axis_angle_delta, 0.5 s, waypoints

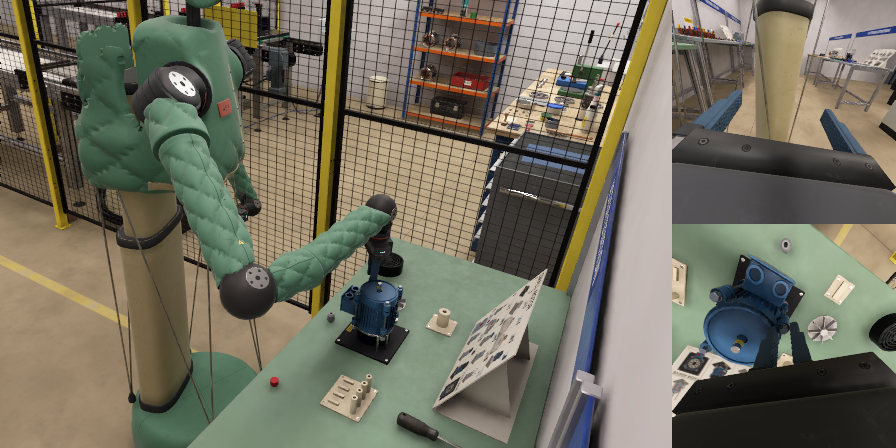R 629 -153 190, 0 -1 -100, -37 93 -1, 18. L -27 354 -4, -38 -92 4, -92 37 -10, 110. Base. Camera 656 -1449 1036, -10 88 -47, 99 15 7

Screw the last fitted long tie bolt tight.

right position: 0.0 0.0 0.0; rotation: 0.00 -0.01 -1.00 15.5; gripper: 0.0
left position: 0.0 0.0 0.0
base: 0.0 0.0 0.0
